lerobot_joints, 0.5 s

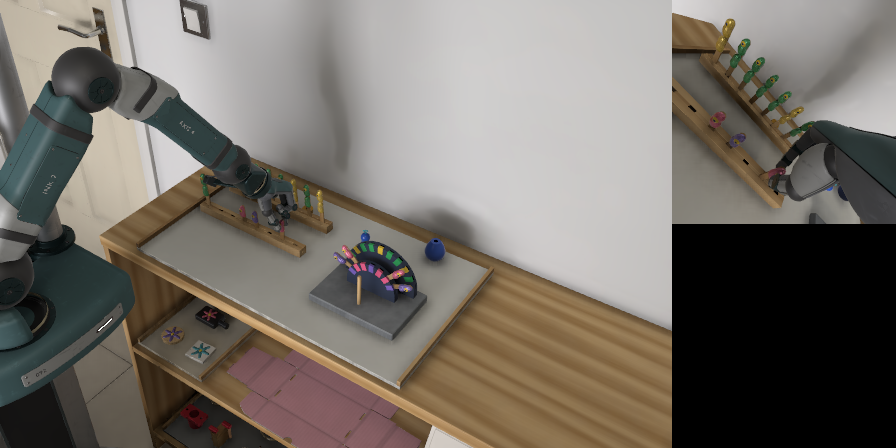R joints -78 33 110 -1 -14, 178 562 73, 14 -1 -99, 3 100 0, 0, tips 15 36 124, 16 59 126, 6 44 74. Torso joints 596. Base. Camera 1012 -413 1075, -45 64 -62, 82 58 0
{"j1.pos": -77.5, "j2.pos": 33.3, "j3.pos": 109.9, "j4.pos": -0.9, "j5.pos": -13.5, "grip.pos": 0, "thumb_x.pos": 15.1, "thumb_y.pos": 36.2, "thumb_z.pos": 124.3, "index_x.pos": 15.6, "index_y.pos": 59.4, "index_z.pos": 125.7, "middle_x.pos": 6.1, "middle_y.pos": 43.9, "middle_z.pos": 73.5, "t1.pos": 596.0, "forward.pos": 0.0, "left.pos": 0.0, "turn_left.pos": 0.0}

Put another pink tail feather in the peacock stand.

{"j1.pos": -77.4, "j2.pos": 32.0, "j3.pos": 110.0, "j4.pos": 0.3, "j5.pos": -13.6, "grip.pos": 0, "thumb_x.pos": 15.2, "thumb_y.pos": 36.9, "thumb_z.pos": 124.7, "index_x.pos": 15.6, "index_y.pos": 58.6, "index_z.pos": 125.4, "middle_x.pos": 6.1, "middle_y.pos": 43.8, "middle_z.pos": 73.2, "t1.pos": 596.0, "forward.pos": -0.2, "left.pos": 0.0, "turn_left.pos": 0.0}
